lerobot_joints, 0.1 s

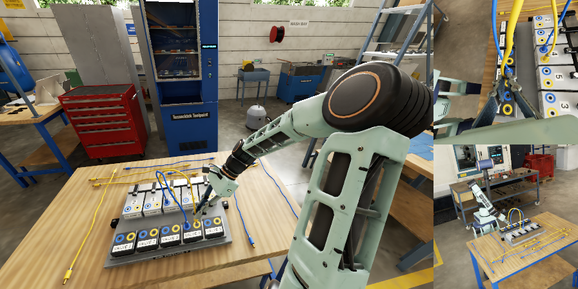R joints 50 30 48 122 20 51 -122, 381 109 130, -15 62 -77, 97 24 0, 9. Torso joints 364. Base. Head -12 33. Camera 7 117 670, 82 -17 -55, -20 -98 0
{"j1.pos": 49.9, "j2.pos": 30.4, "j3.pos": 48.3, "j4.pos": 122.2, "j5.pos": 19.6, "j6.pos": 51.0, "j7.pos": -121.6, "grip.pos": 6, "t1.pos": 363.9, "forward.pos": 0.0, "left.pos": 0.0, "turn_left.pos": 0.0, "pan.pos": -11.6, "tilt.pos": 33.5}

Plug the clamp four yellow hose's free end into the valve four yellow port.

{"j1.pos": 49.4, "j2.pos": 31.2, "j3.pos": 47.8, "j4.pos": 122.3, "j5.pos": 19.2, "j6.pos": 50.2, "j7.pos": -121.7, "grip.pos": 0, "t1.pos": 363.8, "forward.pos": 0.0, "left.pos": 0.0, "turn_left.pos": 0.0, "pan.pos": -11.6, "tilt.pos": 33.5}
